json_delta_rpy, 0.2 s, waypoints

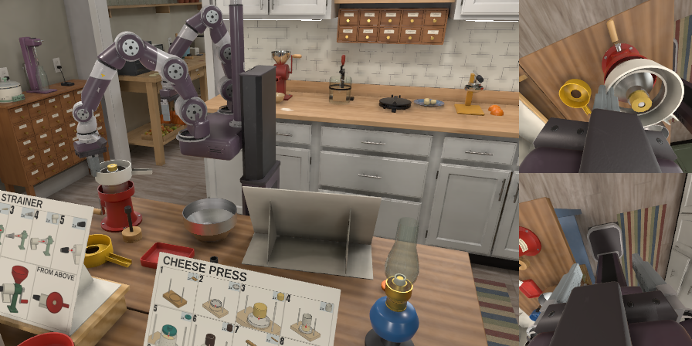R 282 -36 1102, 0 0 -100, 0 -100 0, 94. L 335 437 1012, -1 0 -100, -51 -86 0, 3. Base. Camera -669 1498 1588, 30 -86 -40, -95 -33 -1

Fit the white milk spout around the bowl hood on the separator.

{"right": {"position": {"x": -0.5, "y": -0.4, "z": 0.5}, "rotation": {"roll": 0.1, "pitch": 0.0, "yaw": 0.0}}, "left": {"position": {"x": -0.2, "y": -0.4, "z": -10.2}, "rotation": {"roll": 0.1, "pitch": -0.1, "yaw": 0.8}, "grip": 0.00}, "base": {"forward": 0.0, "left": -0.4, "turn_left": -0.1}}
